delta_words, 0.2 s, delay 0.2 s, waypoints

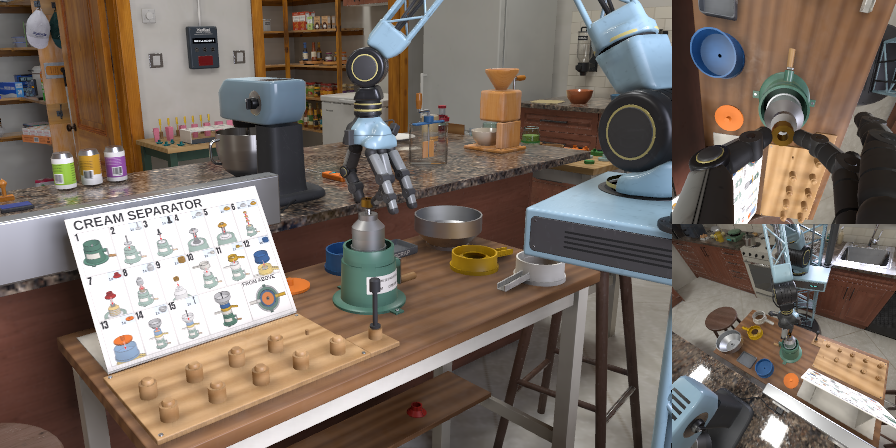R 62 335 1369, -1 100 0, 69 1 -72, 25, tips 0 -27 175, 30 100 175, 0 22 176, -30 99 175. Base. Camera 573, -1 28 96, 100 3 0

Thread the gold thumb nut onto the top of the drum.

R right 1 down 3 near 1 tipnear 1 tipright 2 close 14t500511497i500500500m500483494r500500500 B500500500
